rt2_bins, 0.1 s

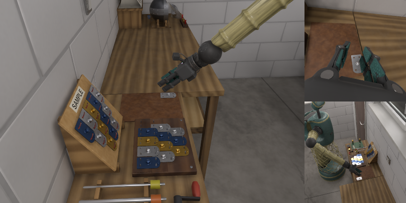R 862 -437 86, 70 20 -69, 27 -96 0, 40. Base. Camera 405 281 571, 49 -66 -57, -81 -58 -2

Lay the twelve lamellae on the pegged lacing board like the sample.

0 130 122 123 128 128 128 164 128 128 128
